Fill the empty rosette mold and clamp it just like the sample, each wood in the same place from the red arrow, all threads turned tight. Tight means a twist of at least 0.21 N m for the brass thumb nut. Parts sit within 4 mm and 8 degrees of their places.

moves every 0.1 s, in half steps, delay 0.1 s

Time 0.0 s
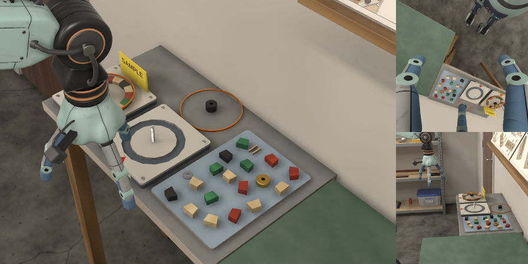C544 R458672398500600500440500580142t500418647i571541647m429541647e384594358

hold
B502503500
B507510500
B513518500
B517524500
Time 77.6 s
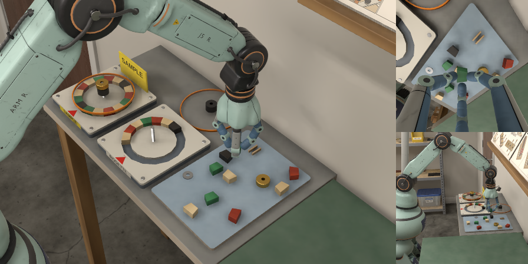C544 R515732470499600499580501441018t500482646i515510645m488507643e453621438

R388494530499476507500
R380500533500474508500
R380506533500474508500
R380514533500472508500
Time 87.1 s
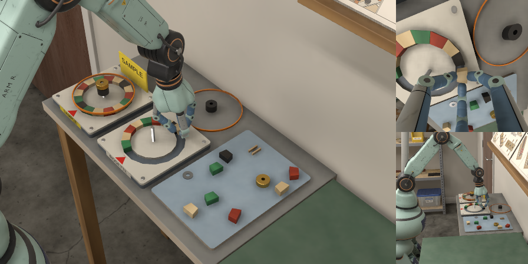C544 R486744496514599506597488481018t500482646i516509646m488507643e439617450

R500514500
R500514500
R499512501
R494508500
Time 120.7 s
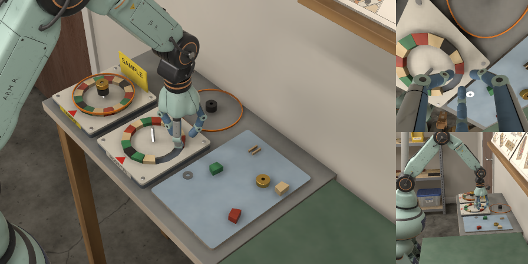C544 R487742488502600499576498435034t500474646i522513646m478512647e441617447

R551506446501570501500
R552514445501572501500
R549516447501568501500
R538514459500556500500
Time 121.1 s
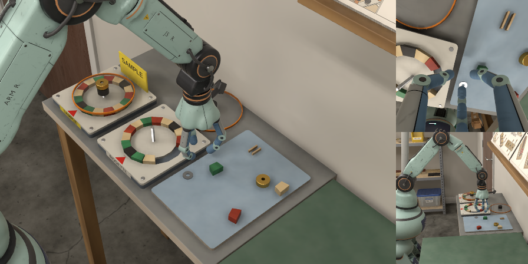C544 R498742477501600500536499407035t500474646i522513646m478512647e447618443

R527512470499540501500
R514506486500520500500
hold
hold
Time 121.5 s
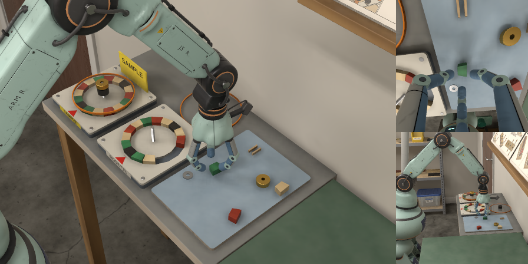C544 R504745470500600500505500400035t500474646i522513646m478512647e451620440

hold
hold
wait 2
R499510499499502501500
R499520499m501500500
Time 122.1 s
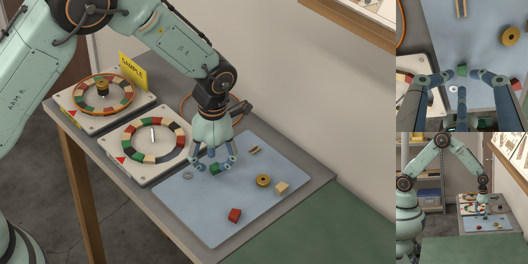C544 R504745470500600500505500400035t500474646i522513646m478512647e451620440

R500522500t500504499i495497498m505497498
R501518501t500504500i496498500m504498500
R500512500t500504500i497498500
R500506500t500502499i498498499m503498499
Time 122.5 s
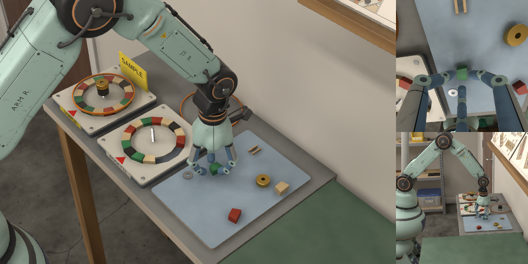C544 R504749470500600499504499400028t500477646i519511646m481511646e453622442

Rt500499500i501500500m499500500
Rt500503499i497498499m504498498
Rt500503501i498499501m502499501
hold
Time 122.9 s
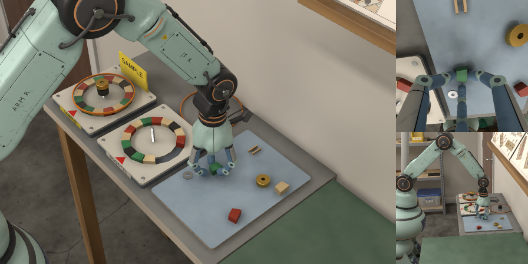C544 R504750470500600499504499400025t500479646i518510646m483510646e453623442

Rt500499500i501500500m499501500
Rt500502498i496497498m503498498
Rt500503498i495496497m504497497
Rt500505498i494496497m505497498
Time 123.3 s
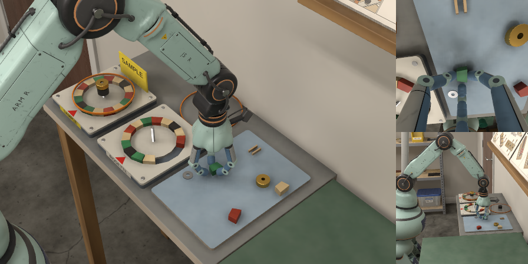C544 R504749470500600499504499400022t500480646i517510646m485509645e453623442

Ri496497498
hold
Ri497495499
hold
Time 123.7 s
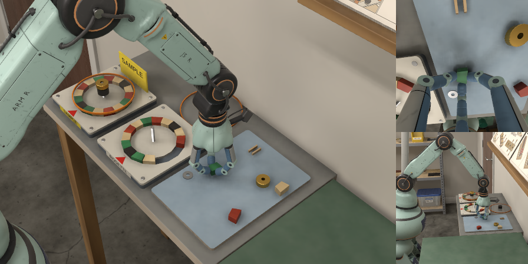C544 R504749470500600499504499400017t500481645i515510645m489506644e453623442

Ri497495498
R500492500
R500484500
R499474501
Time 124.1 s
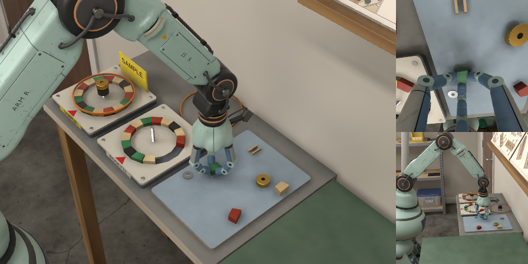C544 R504749470500600499504499400016t500481645i515510646m489506643e453622442

R493468504499496499500
R477470514497484497500
R461478526497470494500
R449488534494460492500
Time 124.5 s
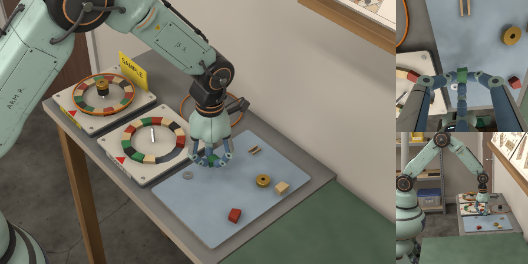C544 R502743471501600498509498400016t500481645i515510645m489506643e449619441

R442498539494456492500t500504499i497494498
R441506540493456493500
R444510537493458493500
R456508530494466494500
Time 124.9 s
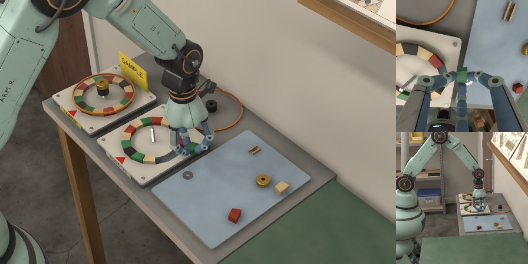C544 R490742479508600495540492408017t500481646i515509646m489506643e441615445

R469506520496476496500
R485504510497488497500
R494502503500496500500
hold
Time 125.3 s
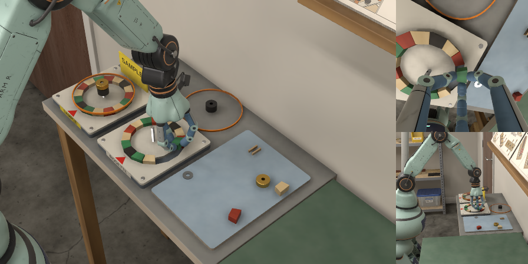C544 R483743484513599494556487418017t500481646i515509646m489506643e437614448

hold
hold
hold
hold
R500502500499504501500
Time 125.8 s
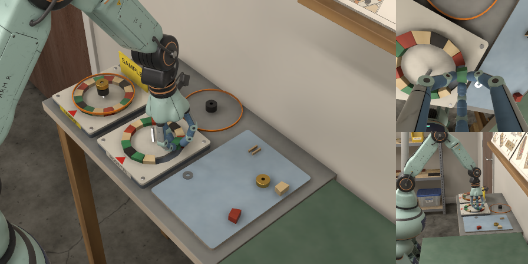C544 R483743484513599494556488418017t500481646i515509646m489506643e437614448

R500506500497506500500
R500512500
R499514499
R499514499
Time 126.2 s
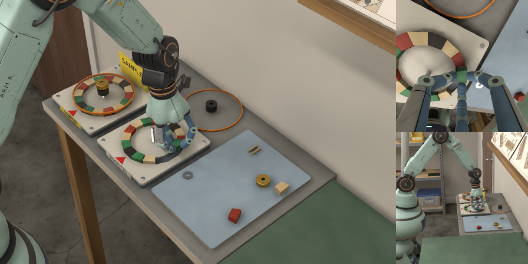C544 R483745484513599493554487417017t500481646i515509646m489506643e438615449

R500512500
R497508503
R497504503501500501500
R499502501504500507500
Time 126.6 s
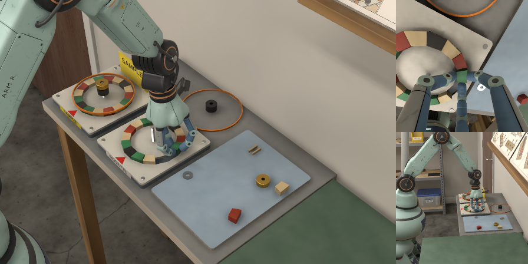C544 R483747484513599493554487417017t500481646i515509646m489506643e439617450

R504502499506500514500i498495499
R506502497507500516500t500501500i499498500
R506502497509500514500t500499500i501500500m499501500
R503500500507500510500t500496500i502501499m497502500
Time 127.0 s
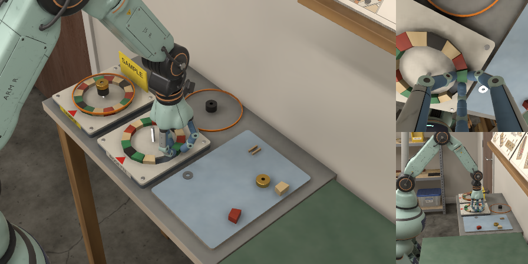C544 R483748484503600497555496416017t500481646i516510646m489506643e441617449

Ri503502499m496502500
R500500500
Rm496502501
Rt500499500i501501501m495503502
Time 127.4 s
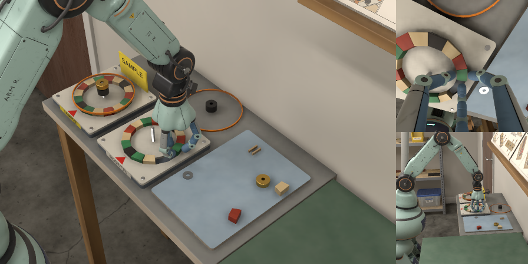C544 R483748484500600500555500416024t500477646i519511645m486508643e442618448

R500492500i501500501m495503502
R500484500t500497500i503501501m495503502
R503476500m496503501
R510472496500502500500m497502501
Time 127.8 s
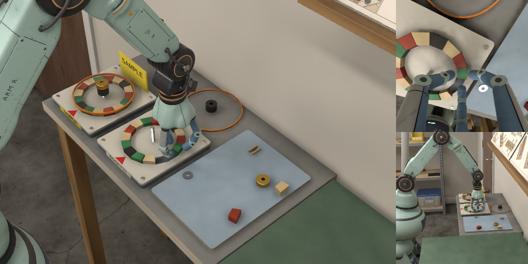C544 R483745484500600500555500416031t500476646i521512646m480511646e442617447

R530474484499506501500
R556480471500510500500
R580490459500514500500
R596498449500516500500
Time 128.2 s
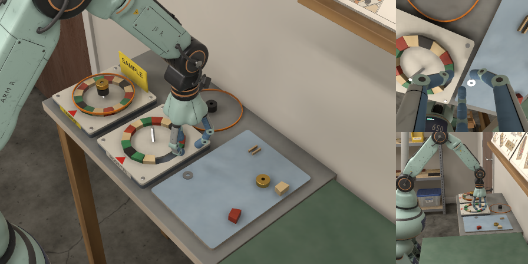C544 R492740480500600500550500413035t500474646i522513647m478513646e442616444

R606502444499518499500
R610502443499520499500
R610508443499520499500
R610512443499520499500
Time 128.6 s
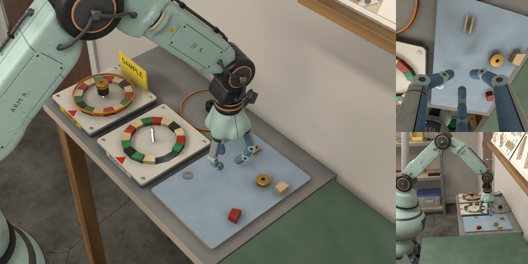C544 R515741467500600499537500407035t500474646i522513647m478513646e453622439

R603514447500518500500
R589514453501516499500
R566512464500512497500
R544508479
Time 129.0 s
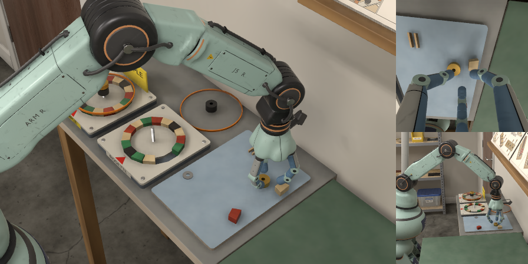C544 R536743456499600500525500403035t500474646i522513647m478513646e466633435

R521504490499502499500
R506502497
hold
hold
hold
